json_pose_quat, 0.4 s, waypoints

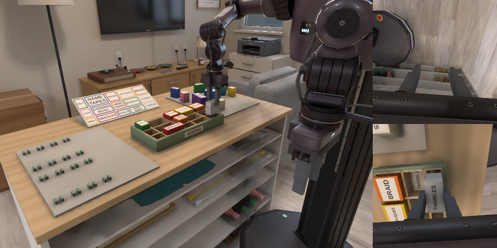R 296 -327 110, 0 0 -100, -40 91 0, 30. L 389 298 167, 0 0 -100, 91 41 0, 51. Base. Camera 737 601 467, -30 -86 -41, -94 33 0
{"right": {"position": [0.296, -0.327, 0.110], "rotation": [0.002, -0.206, 0.979, -0.001], "gripper": 0.030}, "left": {"position": [0.389, 0.298, 0.167], "rotation": [0.001, -0.541, -0.841, 0.002], "gripper": 0.051}, "base": [0.000, 0.000, 0.000]}

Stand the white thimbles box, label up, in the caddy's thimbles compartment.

{"right": {"position": [0.296, -0.327, 0.094], "gripper": 0.027}}
